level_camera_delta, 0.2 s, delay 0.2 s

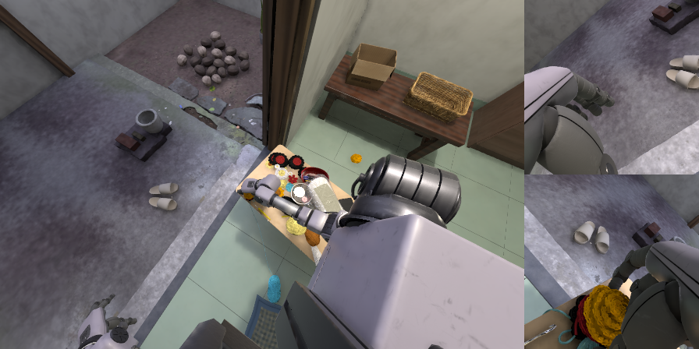R -69 922 246, 0 100 0, -97 0 24, 38, tips 15 10 115, 24 83 117, 5 44 74, -11 40 66, -27 37 60. L -480 720 -215, 0 100 0, 85 0 -52, 96, tips 15 12 123, 26 -105 124, 5 -106 125, -16 -106 122, -40 -102 103. Camera 936, 0 93 36, 100 0 0

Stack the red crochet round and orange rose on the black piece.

R500479500500500500501t500499500i500499499m500500500r500500500l500500500 L500500500
